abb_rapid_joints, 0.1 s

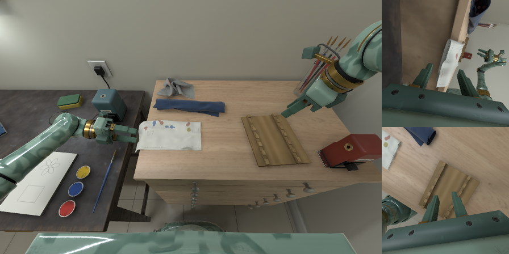R joints 85 71 -66 121 122 -103 36, 460 -297 963, 17 19 -97, 71 -71 -1, 30. L joints 31 52 -35 85 153 -84 18, 457 221 817, 0 -95 -31, -1 -31 95, 58. Torso joints 258. Base. Head 0 55. Camera 172 0 1282, 57 0 -82, 0 -100 0
T_ROB_R: MoveAbsJ [84.8,71.2,-65.6,120.6,122.1,-103.2,35.7], vmax, fine, tool0;
T_ROB_R: g_MoveTo 30.0;
T_ROB_L: MoveAbsJ [31.3,52.0,-34.9,85.2,153.5,-84.1,18.4], vmax, fine, tool0;
T_ROB_L: g_MoveTo 58.2;
Set_torso [258.3];
Set_base [0.0,0.0,0.0];
Set_head [0.0,54.9];

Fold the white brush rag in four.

T_ROB_L: MoveAbsJ [31.3,51.2,-35.2,86.9,151.6,-82.0,19.0], vmax, fine, tool0;
Set_base [0.0,-0.2,0.0];
